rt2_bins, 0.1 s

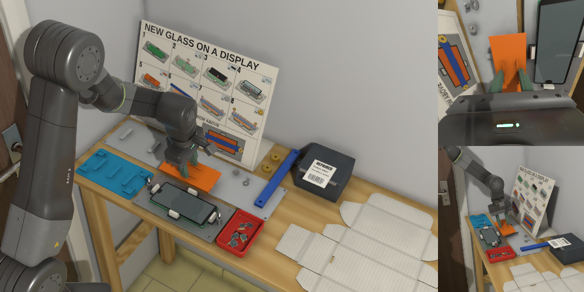R 465 -303 47, 15 -9 -98, -83 53 -18, 33. Camera -493 -339 1051, 72 -3 -69, -2 -100 2

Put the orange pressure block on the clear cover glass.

0 114 131 136 132 134 128 255
